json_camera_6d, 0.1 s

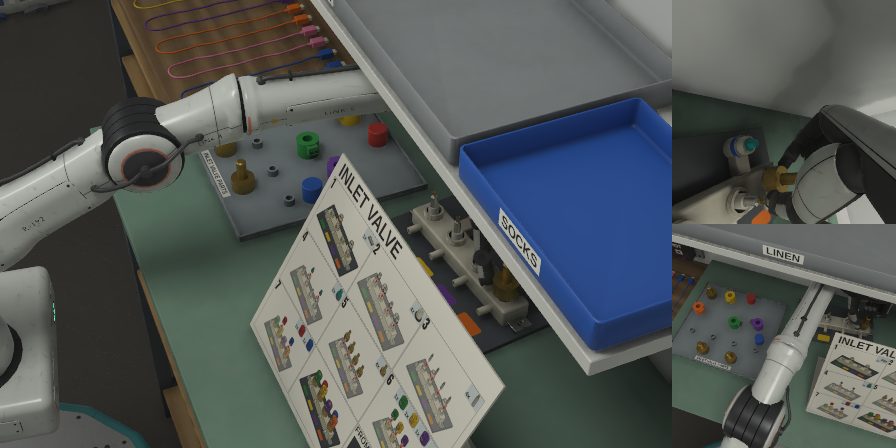R 239 75 1481, -15 94 32, 90 26 -36, 19, tips 20 38 177, 22 93 178, 9 64 89, -15 61 79, -31 59 72. Base. Camera 1130, -3 -74 -68
{"arm": {"position": [0.239, 0.075, 1.481], "rotation": [0.415, -0.232, 0.880, 0.898, 0.259, -0.355], "gripper": 0.019, "thumb": [0.020, 0.038, 0.177], "index": [0.022, 0.093, 0.178], "middle": [0.009, 0.064, 0.089], "ring": [-0.015, 0.061, 0.079], "little": [-0.031, 0.059, 0.072]}, "base": [0.000, 0.000, 0.000]}

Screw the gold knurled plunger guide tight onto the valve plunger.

{"arm": {"position": [0.238, 0.074, 1.481], "rotation": [0.266, -0.233, 0.935, 0.960, 0.146, -0.237], "gripper": 0.021, "thumb": [0.020, 0.037, 0.177], "index": [0.022, 0.094, 0.178], "middle": [0.009, 0.064, 0.089], "ring": [-0.015, 0.062, 0.079], "little": [-0.030, 0.059, 0.072]}, "base": [0.000, 0.000, 0.000]}
